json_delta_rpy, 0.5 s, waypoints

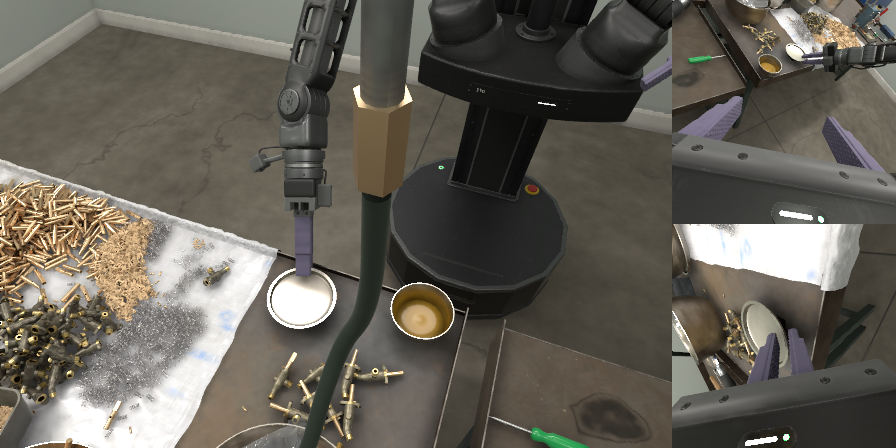R 710 -258 36, 67 25 -70, -66 -24 -72, 15. L 467 185 283, 46 -65 -60, -69 -69 22, 110. Camera 1056 -40 643, -57 -26 -78, -38 93 -3

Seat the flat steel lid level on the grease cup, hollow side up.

{"right": {"position": {"x": -0.1, "y": 1.3, "z": 4.1}, "grip": 0.00}, "left": {"position": {"x": 0.2, "y": -0.2, "z": -0.1}}}
